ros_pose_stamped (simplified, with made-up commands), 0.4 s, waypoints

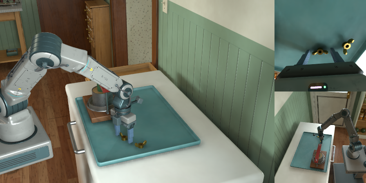R 454 -227 22, 0 0 -100, 25 -97 0, 70. Camera -45 -1282 826, 42 79 -45, 88 -48 -2
pose: {position: {x: 0.4536, y: -0.2273, z: 0.0223}, orientation: {x: -0.992, y: -0.127, z: 0.000, w: 0.002}}
gripper: {position: 0.0701}

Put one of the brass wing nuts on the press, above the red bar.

pose: {position: {x: 0.4541, y: -0.2274, z: 0.0261}, orientation: {x: -0.992, y: -0.127, z: 0.000, w: 0.002}}
gripper: {position: 0.0426}
